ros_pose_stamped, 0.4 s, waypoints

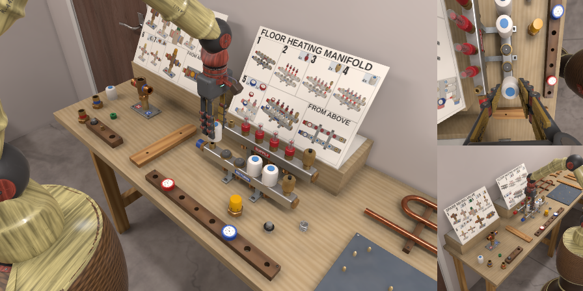R 515 -249 169, 0 1 -100, -93 36 0, 41. Base. Camera -201 -558 760, 70 29 -65, 38 -92 0
pose: {position: {x: 0.5154, y: -0.2489, z: 0.1692}, orientation: {x: -0.566, y: 0.824, z: 0.004, w: 0.005}}
gripper: {position: 0.0408}
base: {forward: 0.0000, left: 0.0000, turn_left: 0.000}

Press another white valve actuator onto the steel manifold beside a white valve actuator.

pose: {position: {x: 0.4997, y: -0.3108, z: 0.1517}, orientation: {x: -0.566, y: 0.824, z: 0.000, w: 0.001}}
gripper: {position: 0.0318}
base: {forward: -0.0006, left: 0.0001, turn_left: 0.000}
